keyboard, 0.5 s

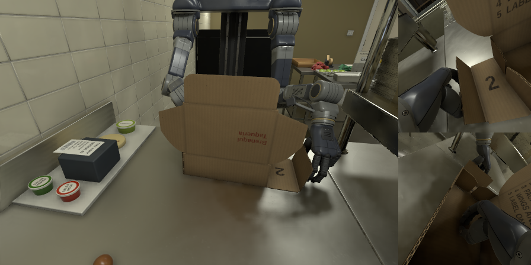R 72 388 544, 1 100 0, 94 -1 -34, 7, tips 16 38 122, 23 59 123, 6 61 124, -10 40 64, -21 40 58. L 321 386 495, -16 99 4, 8 -3 100, 62, tips 15 -9 124, 24 -85 125, 6 -86 125, -10 -40 66, -21 -39 60. Base. Camera 404, 0 46 89, 100 0 0

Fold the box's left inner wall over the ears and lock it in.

R> z15 L> a16 r9 w6 k3 e8 j5
